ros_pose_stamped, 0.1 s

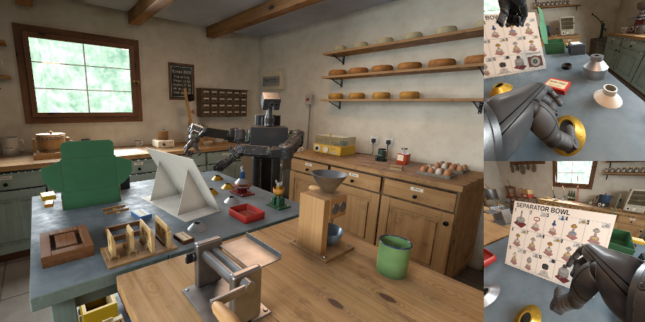R 600 -430 202, 39 44 -81, 74 -68 -1, 25, tips 13 13 91, 13 65 91, 5 37 62, -9 34 55, -18 33 50. L 322 -341 61, -36 -46 -81, -78 62 0, 25, tips 14 -13 91, 13 -65 92, 5 -37 62, -8 -34 56, -18 -33 50. Base. Camera 2095 -114 491, -98 -4 -20, -4 100 2
right_pose: {position: {x: 0.6000, y: -0.4301, z: 0.2017}, orientation: {x: -0.871, y: -0.381, z: -0.282, w: 0.127}}
right_gripper: {position: 0.0250}
right_thumb: {thumb_x: 0.0130, thumb_y: 0.0133, thumb_z: 0.0907}
right_index: {index_x: 0.0133, index_y: 0.0652, index_z: 0.0912}
right_middle: {middle_x: 0.0052, middle_y: 0.0367, middle_z: 0.0624}
right_ring: {ring_x: -0.0086, ring_y: 0.0340, ring_z: 0.0552}
right_little: {little_x: -0.0183, little_y: 0.0328, little_z: 0.0501}
left_pose: {position: {x: 0.3217, y: -0.3413, z: 0.0613}, orientation: {x: 0.412, y: -0.857, z: 0.135, w: 0.278}}
left_gripper: {position: 0.0246}
left_thumb: {thumb_x: 0.0136, thumb_y: -0.0134, thumb_z: 0.0907}
left_index: {index_x: 0.0134, index_y: -0.0646, index_z: 0.0916}
left_middle: {middle_x: 0.0054, middle_y: -0.0367, middle_z: 0.0618}
left_ring: {ring_x: -0.0079, ring_y: -0.0336, ring_z: 0.0556}
left_little: {little_x: -0.0175, little_y: -0.0327, little_z: 0.0500}
base: {forward: 0.0000, left: 0.0000, turn_left: 0.000}

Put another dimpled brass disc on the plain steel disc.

right_gripper: {position: 0.0253}
right_thumb: {thumb_x: 0.0130, thumb_y: 0.0139, thumb_z: 0.0906}
right_index: {index_x: 0.0131, index_y: 0.0652, index_z: 0.0911}
right_middle: {middle_x: 0.0052, middle_y: 0.0367, middle_z: 0.0620}
right_ring: {ring_x: -0.0086, ring_y: 0.0338, ring_z: 0.0549}
right_little: {little_x: -0.0181, little_y: 0.0327, little_z: 0.0501}
left_pose: {position: {x: 0.3215, y: -0.3418, z: 0.0548}, orientation: {x: 0.412, y: -0.857, z: 0.135, w: 0.278}}
left_gripper: {position: 0.0249}
left_thumb: {thumb_x: 0.0136, thumb_y: -0.0133, thumb_z: 0.0908}
left_index: {index_x: 0.0128, index_y: -0.0645, index_z: 0.0916}
left_middle: {middle_x: 0.0055, middle_y: -0.0370, middle_z: 0.0613}
left_ring: {ring_x: -0.0080, ring_y: -0.0342, ring_z: 0.0549}
left_little: {little_x: -0.0174, little_y: -0.0327, little_z: 0.0502}
base: {forward: 0.0001, left: 0.0000, turn_left: 0.000}
